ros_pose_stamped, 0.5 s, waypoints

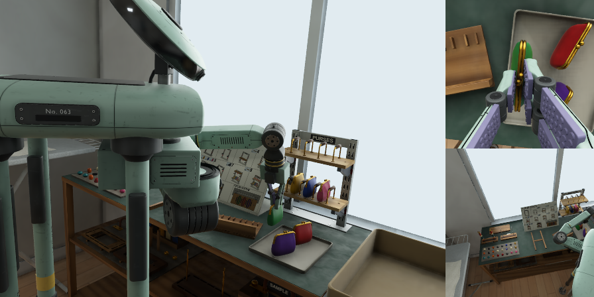R 561 243 928, 21 20 -96, 70 -71 1, 8. Base. Camera 95 -761 1354, 25 94 -23, 97 -24 6
pose: {position: {x: 0.5605, y: 0.2430, z: 0.9281}, orientation: {x: -0.915, y: -0.377, z: -0.137, w: 0.053}}
gripper: {position: 0.0084}
base: {forward: 0.0000, left: 0.0000, turn_left: 0.000}

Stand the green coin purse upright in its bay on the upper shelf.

pose: {position: {x: 0.5512, y: 0.3239, z: 1.1019}, orientation: {x: -0.915, y: -0.376, z: -0.136, w: 0.057}}
gripper: {position: 0.0070}
base: {forward: -0.0001, left: 0.0001, turn_left: 0.000}
